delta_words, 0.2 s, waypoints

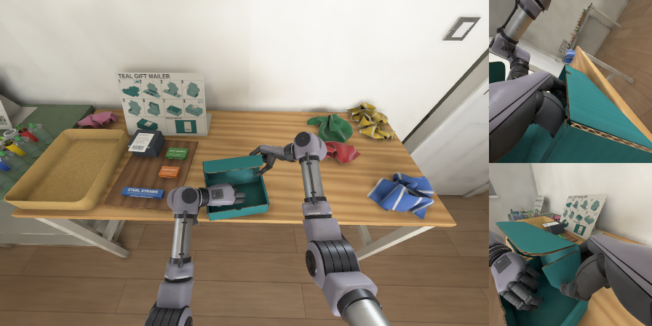R 36 576 427, -57 76 -30, -58 -12 80, 32, tips 14 23 124, 23 72 126, 5 67 125, -12 41 58, -27 38 53. L -41 682 353, 34 83 44, -93 35 4, 41, tips 16 -21 124, 23 -77 125, 5 -77 125, -11 -40 66, -27 -38 59. Base. Head 0 52. Camera 1529, 0 79 62, 100 0 0

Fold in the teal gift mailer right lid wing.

R right 20 down 1 away 2 tipaway 0 open 18t501489500i501508498m500509500r500499506l500500503 L right 3 down 14 near 4 tipnear 1 tipright 1 open 14t506513502i500499500m500499500r500500499l500500500 B500500500
